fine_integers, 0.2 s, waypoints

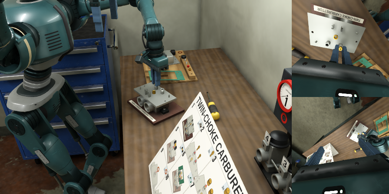R 389 -148 411, 0 0 -100, 0 100 0, 110. L 484 41 104, 0 2 -100, -75 66 1, 11. Base. Camera 738 -925 674, -25 80 -54, 96 26 -5
38945,-14750,41083,-12,31414,1,11000,48447,4102,10421,-12943,28555,257,1130,0,0,0

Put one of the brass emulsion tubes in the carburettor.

38939,-14743,41125,-11,31416,2,11000,48424,4077,10310,-12945,28557,106,2231,-20,16,4
